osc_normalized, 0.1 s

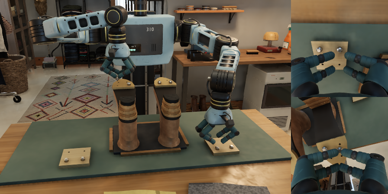R 412 -124 1098, -1 0 -100, -26 -96 0, 4, tips 19 -9 109, 19 11 109, -19 5 108, -19 -6 107. L 610 188 919, 0 0 -100, 0 -100 0, 18, tips 19 17 109, 19 -17 109, -19 -17 109, -19 17 109. Base. Camera 1311 -145 1383, -92 12 -37, 13 99 0

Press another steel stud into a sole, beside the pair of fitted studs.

[0.000, 0.000, 0.000, 0.000, 0.000, 0.000, 1.00, 0.000, 0.000, 0.000, 0.000, 0.000, 0.000, 0.000, 0.000, 0.000, 0.000, 0.000, 0.000, 0.000, 0.000, 0.000, 0.000, 0.000, 0.000, 0.68, 0.000, 0.000, 0.000, 0.000, 0.000, 0.000, 0.000, 0.000, 0.000, 0.000, 0.000, 0.000, 0.000, 0.000, 0.000]
